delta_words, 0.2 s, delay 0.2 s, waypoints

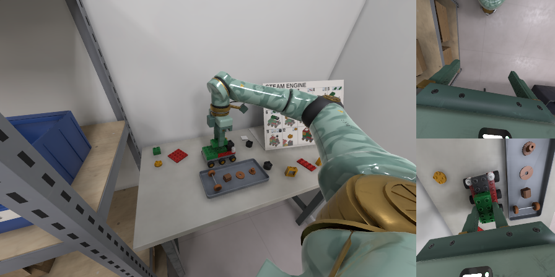R 43 334 447, 1 100 -1, 34 -1 -94, 30. L -401 276 -335, 1 100 0, 20 0 -98, 110. Base. Head -42 36. Camera 428, 0 59 81, 100 0 0

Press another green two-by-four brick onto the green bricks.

R down 12 near 2 tipaway 0 close 10 L left 1 cw 1 B500500500 E500500
